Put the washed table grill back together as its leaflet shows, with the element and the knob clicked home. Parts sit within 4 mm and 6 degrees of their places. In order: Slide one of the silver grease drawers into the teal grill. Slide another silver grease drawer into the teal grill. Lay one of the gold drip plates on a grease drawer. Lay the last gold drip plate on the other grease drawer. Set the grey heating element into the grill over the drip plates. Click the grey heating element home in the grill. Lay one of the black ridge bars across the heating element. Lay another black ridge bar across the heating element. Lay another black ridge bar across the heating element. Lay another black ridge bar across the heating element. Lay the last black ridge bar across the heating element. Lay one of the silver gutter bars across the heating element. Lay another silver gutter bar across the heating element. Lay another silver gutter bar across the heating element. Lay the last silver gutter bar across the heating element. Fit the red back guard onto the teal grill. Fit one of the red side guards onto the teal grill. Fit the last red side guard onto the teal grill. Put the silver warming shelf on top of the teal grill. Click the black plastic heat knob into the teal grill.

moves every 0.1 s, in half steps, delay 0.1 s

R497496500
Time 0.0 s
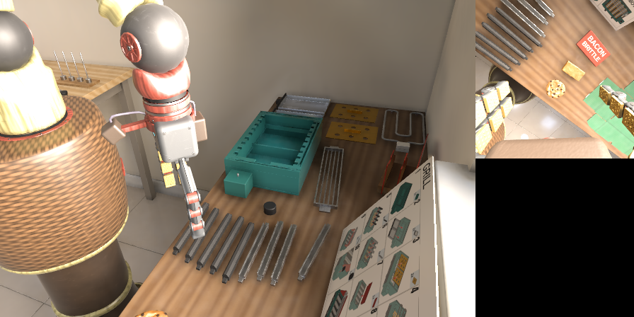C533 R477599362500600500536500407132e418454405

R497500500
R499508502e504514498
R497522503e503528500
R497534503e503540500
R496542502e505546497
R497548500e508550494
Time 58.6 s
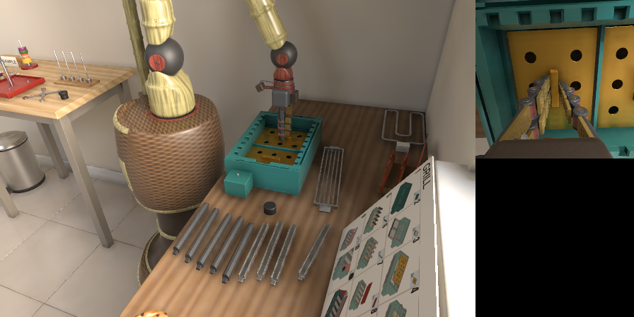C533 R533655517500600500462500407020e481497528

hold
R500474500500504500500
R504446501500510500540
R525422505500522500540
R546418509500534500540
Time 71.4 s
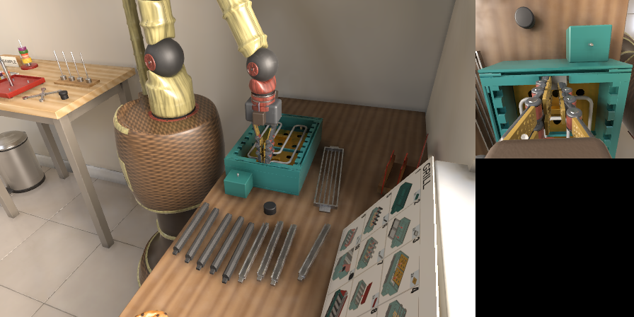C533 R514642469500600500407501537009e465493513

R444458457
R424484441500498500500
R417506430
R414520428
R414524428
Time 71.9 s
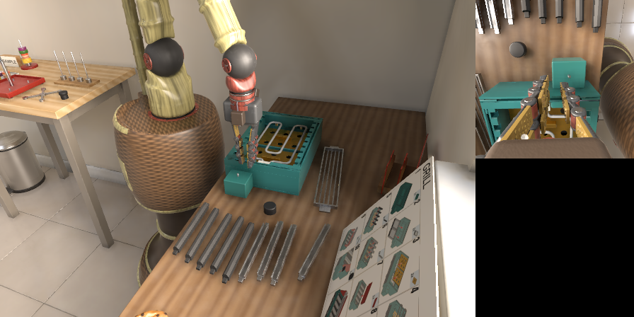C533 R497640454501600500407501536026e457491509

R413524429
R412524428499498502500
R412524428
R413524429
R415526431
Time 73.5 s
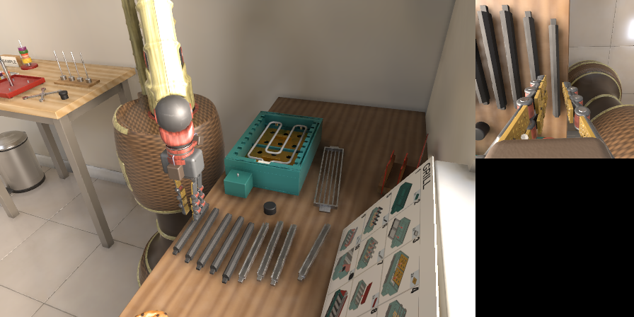C533 R463655425501600500406501535025e449501485

hold
hold
hold
R499516504
R498534506
R498544506
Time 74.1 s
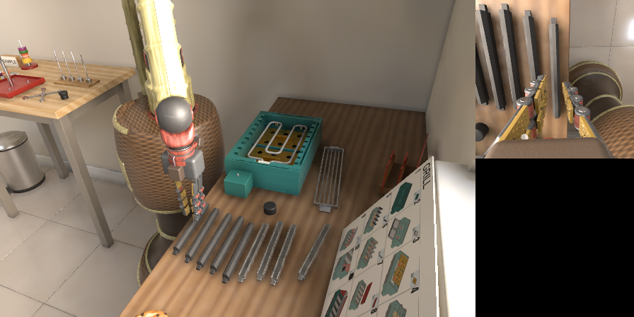C533 R463659426501600500406501535025e450503483

R499536502499500502483
R500522503
R499508504
R499498502498500499500
hold
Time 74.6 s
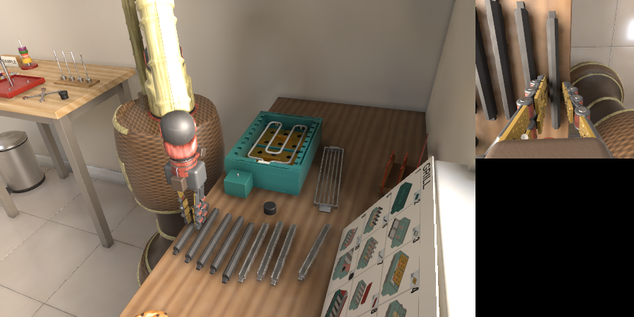C533 R463665426500600499406500535024e450506480

hold
hold
hold
hold
hold
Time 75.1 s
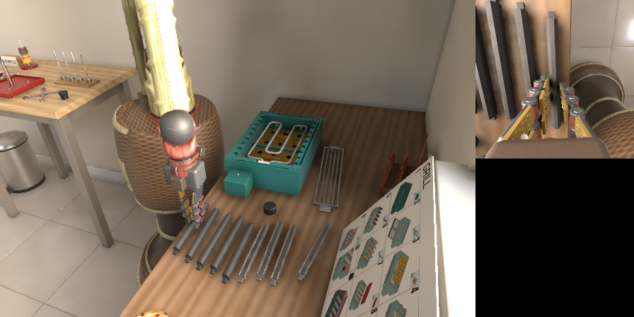C533 R463664426500600499406501535015e450506480

R500478503
R500456503500498500500
R505426507500488500500
R510410519500476500500
R525406539500470500500
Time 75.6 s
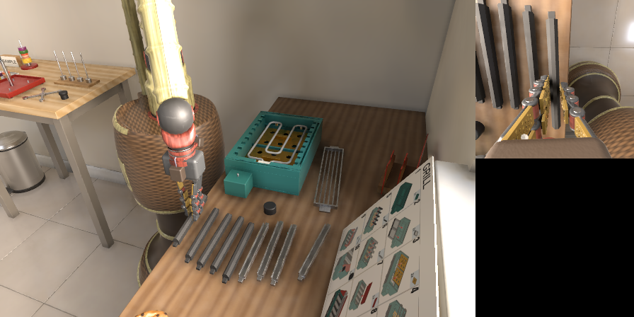C533 R464653428500600499404501528015e449499489

R539414557500468500500
R550430574500468500500
R557446585500466500500
R562462592502464501500
R562474595503462500500
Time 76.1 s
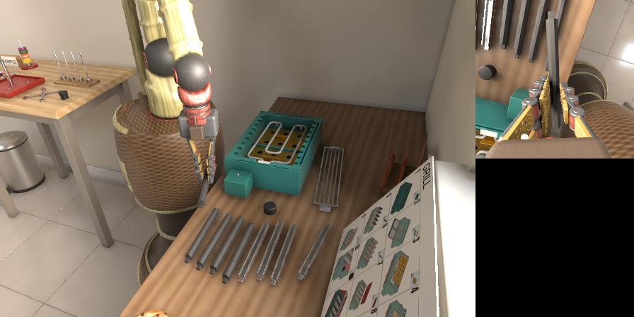C533 R476637446500600498400500499015e449489510

R565482594501462498500
R564488596501462498500
R565492597501462498500
R564494599503460497500
R565494597503460497500
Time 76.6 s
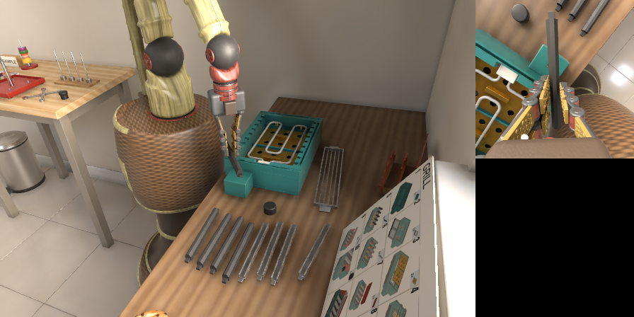C533 R493635470500600498406499466015e449487523

R563494597501462498500
R564494596501462498500
R563496597503460500500
R565496597504460498500
R565494597503462497500
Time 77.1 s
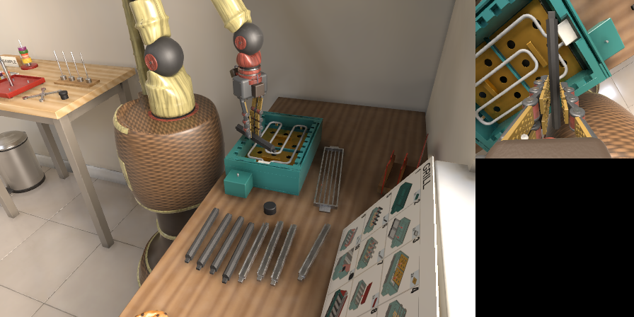C533 R509635494499600499423499437015e451486529

R565494597503464497500
R563494597501464498500
R564494596503464500500
R567494596501466498500
R565500594504468498500
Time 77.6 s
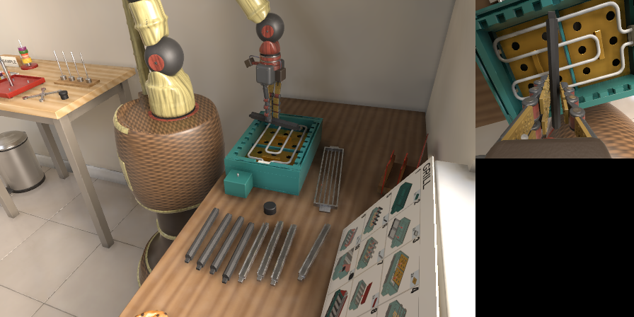C533 R526634518500600499446499416015e458487534

R559506589503470497500
R541518564503474500500
R522526536501480498500
R508520512
hold
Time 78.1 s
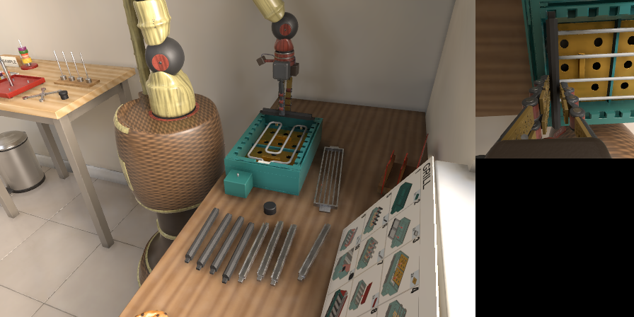C533 R535639532500600499463499407015e468490536

hold
hold
hold
R500496497
R499496494
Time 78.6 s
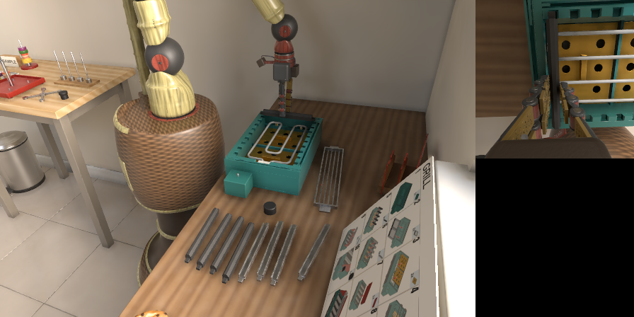C533 R535639532500600500463500407015e468490536

R499502494501500498500
R500508497
R498514499
R500516500500500500510
R499510502500500500508
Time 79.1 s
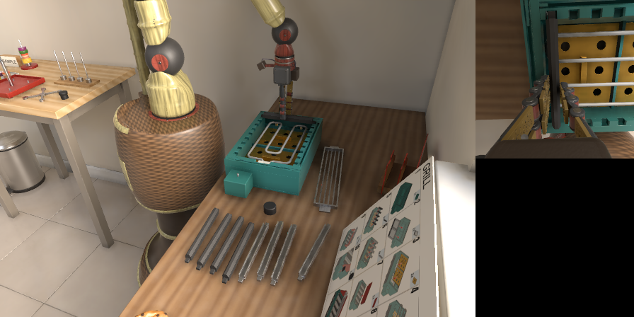C533 R536643531501600500463501407015e471491536

hold
hold
hold
hold
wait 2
R497476497500502500500
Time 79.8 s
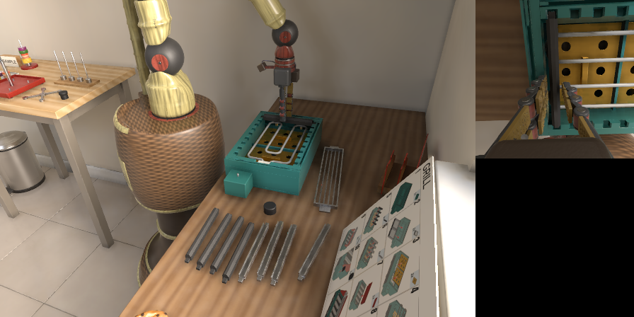C533 R536643531501600500463501407023e471491536

R492458491500506500503
R478454464500516500500
R458470435500526500500
R447486410500532500500
R443496399500534500500
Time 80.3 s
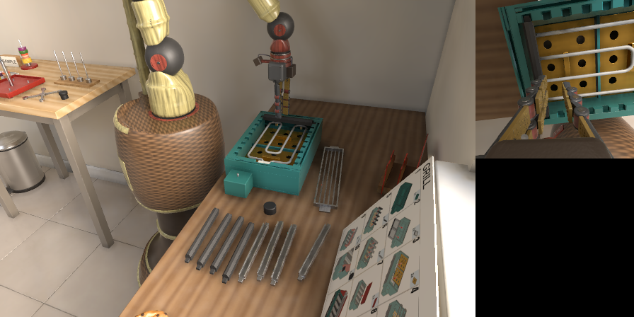C533 R528636518501600501446501416026e461488533

R439502394499536502500
R438504395499536502500
R438504395496538502500
R438504395496538502500
R437502394497540503500
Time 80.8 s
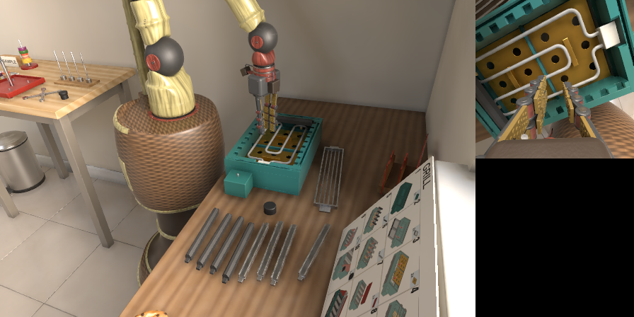C533 R514637494501600501424501435026e456487527

R437502394499540502500
R437504394497542500500
R435504396496542502500
R437504397497540503500
R438502395497540503500
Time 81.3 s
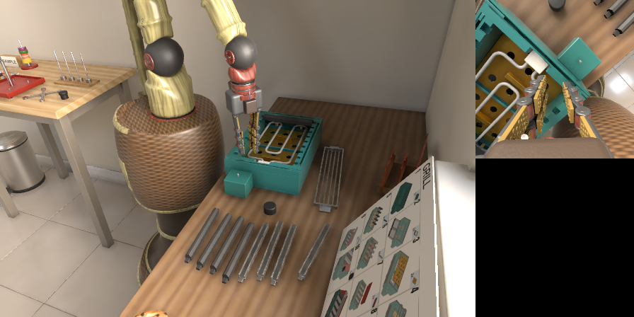C533 R499638467501600501406501465026e455489517

R438504395497540503500
R437502394496540502500
R435504396497540500500
R437506394497540500500
R438516395497538503500
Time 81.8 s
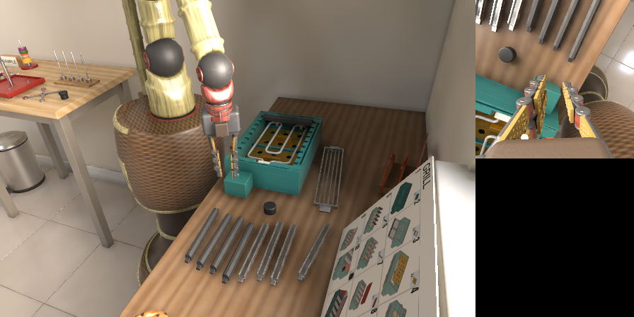C533 R484640441501600501400501499026e453492503

R440526400497536503500
R447546410499534502500
R455562425497532500500
R471566453499528502500
R484556479496522502500
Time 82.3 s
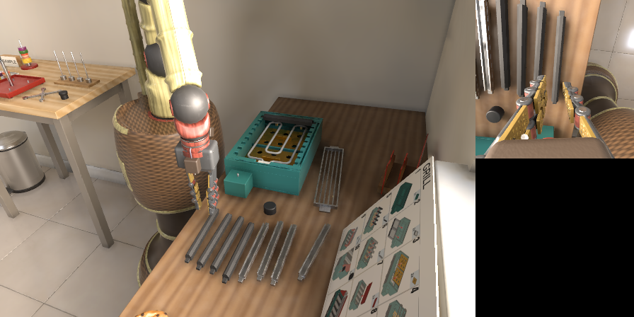C533 R472652420501600501404500527026e453502484

R495532496496514502500
R499512502
hold
hold
hold
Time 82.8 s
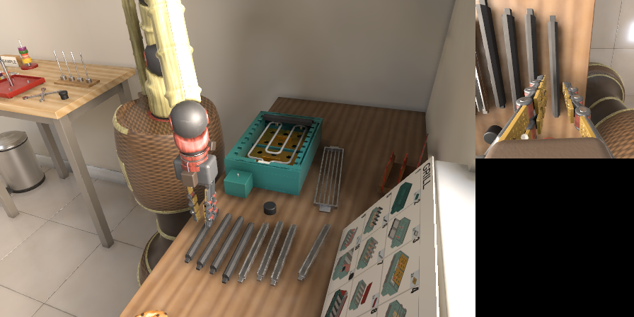C533 R471657420500600500406500533026e454504481

R499516502
R497532500
R496542502
R497534500501500498482
R499522502
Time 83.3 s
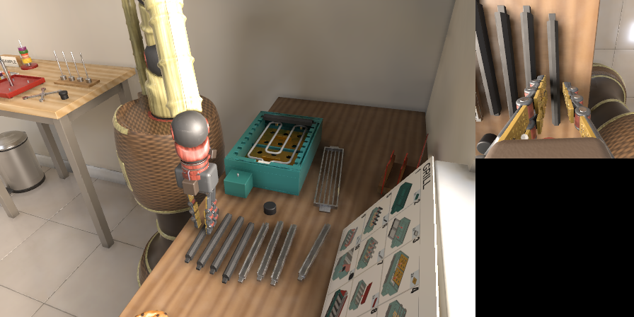C533 R471664419500600500406500533026e455509476

R500508503498500499500
hold
hold
hold
hold
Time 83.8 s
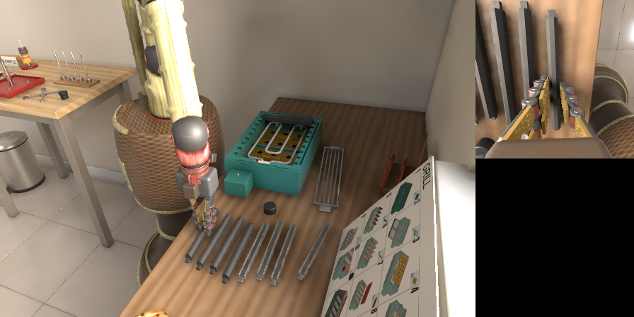C533 R471666420500600500406501533016e455509476

hold
hold
R498478499
R499456502500498500500
R502426507500486500500
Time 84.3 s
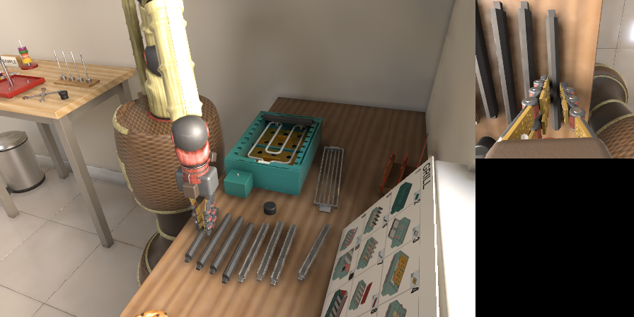C533 R471662419501600500406501533015e454507478

R509410520500472500500
R521406538500464500500
R533412555500462500500
R543430574500462500500
R550444584500462500500
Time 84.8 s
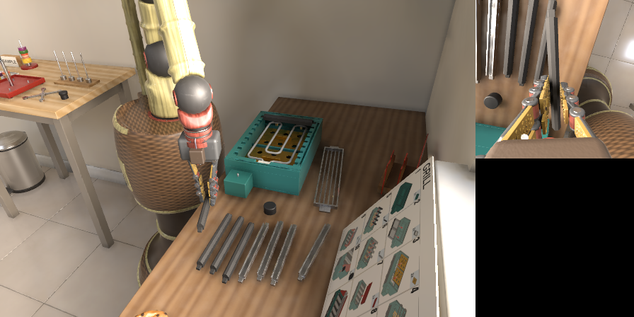C533 R477642430501600499400501505015e452495496

R555462594502462501500
R557472595503462500500
R558480596501462498500
R557486598501462498500
R557490601501462498500
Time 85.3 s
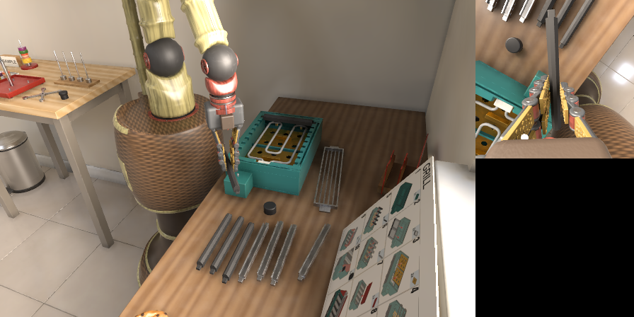C533 R492636453500600499404500472015e453489513

R557492601501462498500
R557494598501462498500
R557494598501462498500
R557494598504462498500
R559494599504462498500
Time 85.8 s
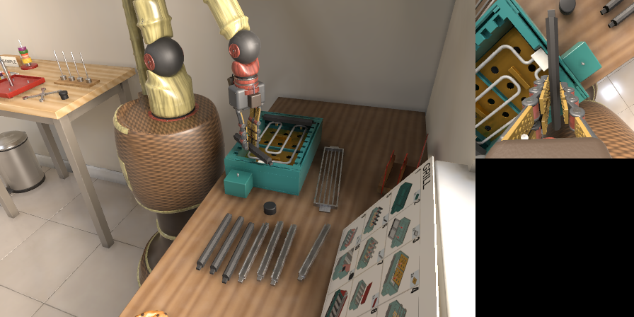C533 R507635478500600499419499442015e454487523

R559494599501462498500
R559494599501462498500
R559492599501462498500
R557494598503462497500
R557498595503462497500
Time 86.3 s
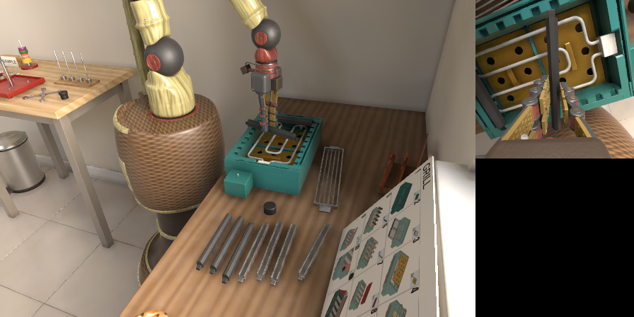C533 R521635503500600499442499418015e457487530

R552506589503464497500
R536516563503470500500
R519526536503478500500
R507518513501488498500
hold
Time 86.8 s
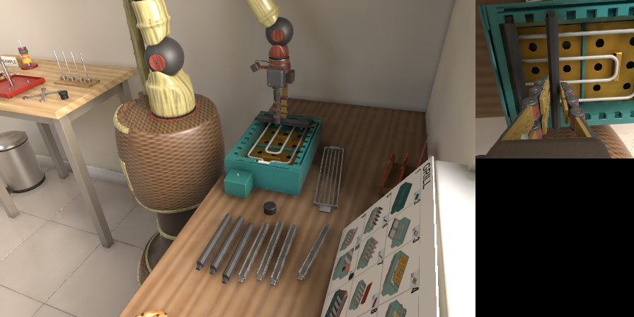C533 R530640517500600500462500407015e465489532

hold
R497496500
hold
hold
R500502500
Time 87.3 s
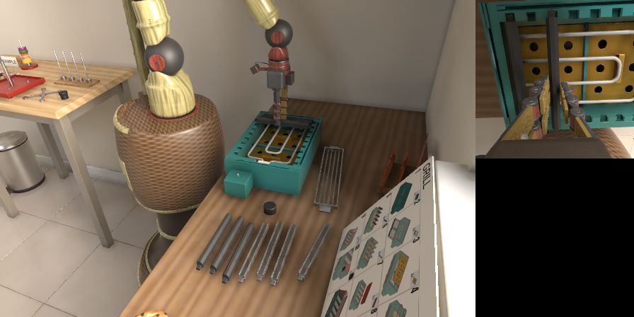C533 R530640517500600500462500407015e465489532

R498508499503500500500
R498514499
R498514499
R497514500
R497514500500500500510
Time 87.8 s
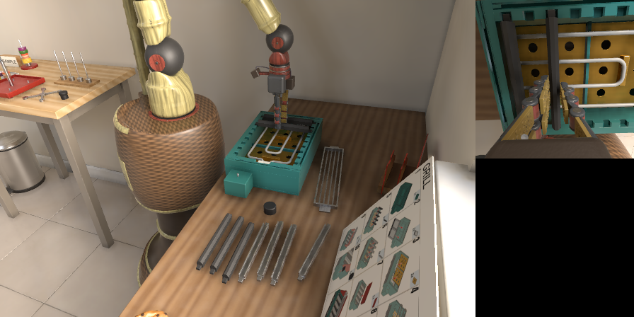C533 R530644517500600501462501407015e468491531

R499508502500500500509
hold
hold
hold
hold
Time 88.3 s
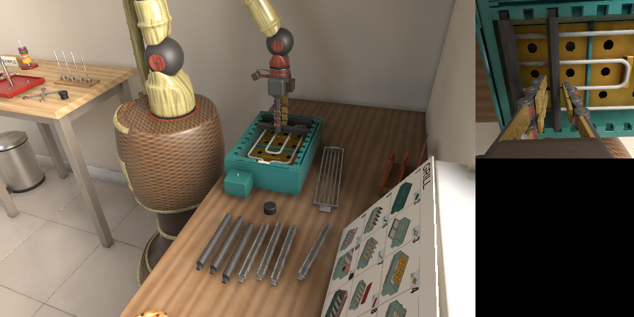C533 R530645517500600501462501407024e470492530

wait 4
R496496499
hold
hold
hold
R498476499
R495458493498506499500
R484454469498518499500
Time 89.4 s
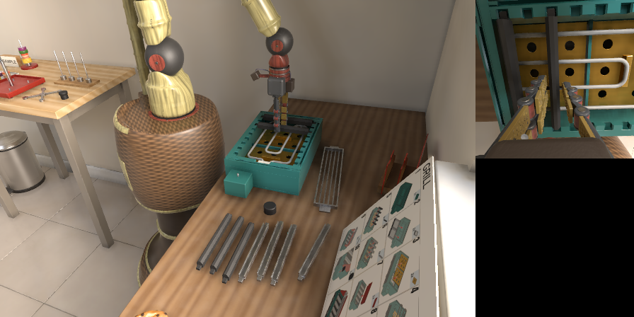C533 R530643516500600501462501407024e466490531

R467470442500530500500
R459484418502536501500
R455496407499538502500
R453500402499538502500
R450502403499538502500
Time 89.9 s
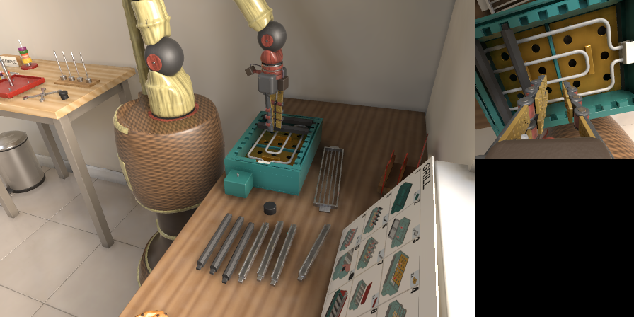C533 R521638499501600501439501421024e460488526

R450500403499538502500
R450502403497538500500
R450502403497538500500
R449502404497538503500
R450502403497538503500
